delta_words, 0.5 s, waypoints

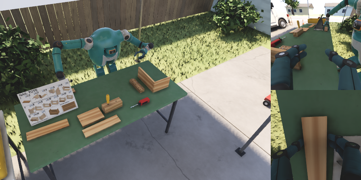R -627 1342 1374, 12 99 7, 56 -1 -83, 65, tips 0 -40 145, 12 40 146, -12 45 146. L 80 1154 1802, -69 25 -68, -70 4 72, 50, tips 0 34 146, 12 -33 147, -12 -33 147. Base. Camera 1359, 3 68 73, 100 -5 0

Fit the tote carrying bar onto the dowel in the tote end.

R left 1 down 3 away 2 tipaway 1 close 3t500496500i500491500m500487500 L right 0 open 1t500500500i500499500m500499500 B500500500
